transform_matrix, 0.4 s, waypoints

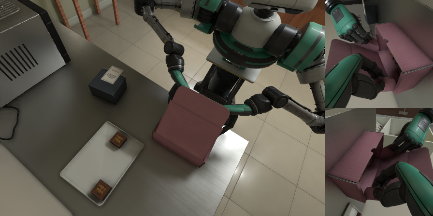R 524 -101 1013, 83 -1 -56, 1 100 1, 0, tips 14 40 123, 23 55 125, 6 54 123, -10 43 57, -22 42 51. L 519 83 1020, 83 6 -55, -8 100 -1, 0, tips 16 -41 123, 23 -55 124, 6 -54 123, -10 -43 56, -22 -42 51. Base. Camera 851 20 1586, -46 -22 -86, -56 83 8
right matrix: -0.557 0.011 0.830 0.524 0.012 1.000 -0.005 -0.101 -0.830 0.007 -0.557 1.013; gripper: 0.000; thumb: 0.014 0.040 0.123; index: 0.023 0.055 0.125; middle: 0.006 0.054 0.123; ring: -0.010 0.043 0.057; little: -0.022 0.042 0.051
left matrix: -0.546 -0.083 0.834 0.519 -0.053 0.996 0.065 0.083 -0.836 -0.009 -0.548 1.020; gripper: 0.000; thumb: 0.016 -0.041 0.123; index: 0.023 -0.055 0.124; middle: 0.006 -0.054 0.123; ring: -0.010 -0.043 0.056; little: -0.022 -0.042 0.051
base: 0.000 0.000 0.000

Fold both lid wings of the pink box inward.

right matrix: -0.549 0.012 0.836 0.521 0.013 1.000 -0.006 -0.103 -0.836 0.007 -0.549 1.001; thumb: 0.017 0.050 0.119; index: 0.022 0.049 0.123; middle: 0.006 0.051 0.122; ring: -0.010 0.042 0.056; little: -0.021 0.042 0.051
left matrix: -0.540 -0.084 0.838 0.518 -0.051 0.996 0.067 0.086 -0.840 -0.007 -0.542 1.007; thumb: 0.017 -0.050 0.119; index: 0.022 -0.050 0.122; middle: 0.006 -0.052 0.122; little: -0.021 -0.042 0.051
